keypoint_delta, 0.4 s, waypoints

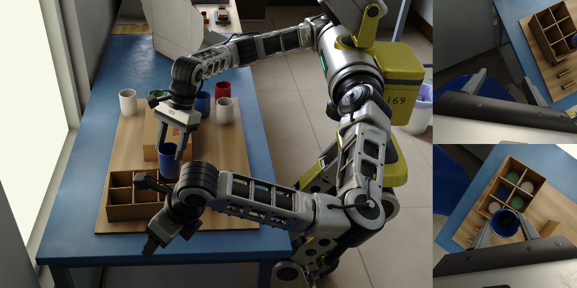R -110 705 891, -23 93 -28, -78 -1 62, 55. L -97 679 583, -35 91 24, 55 0 83, 77. Base. Camera 860, 1 61 79, 100 -1 0

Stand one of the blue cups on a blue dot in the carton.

R499515503497500502504501496 L500500500 B500500500
